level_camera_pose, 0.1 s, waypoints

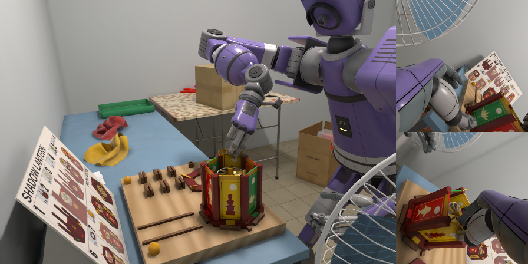R 77 307 724, -48 88 0, -10 -6 -99, 0, tips 14 39 124, 23 52 125, 6 51 125, -10 43 56. L 252 373 546, -83 7 55, 55 -11 83, 70, tips 15 -4 124, 21 -89 126, 4 -89 125, -12 -90 122. Base. Camera 486, -2 32 95, 100 5 0
R519577431452588500490494401000t500500500i500500500m500500500r500500500 L563593387417507555555489583070t500500500i500500500m500500500r500500500 B500500500

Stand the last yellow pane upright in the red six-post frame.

R519581431453588499491494401000t500513495i498494498m500493496 L563593387418507556555490583070i500501500
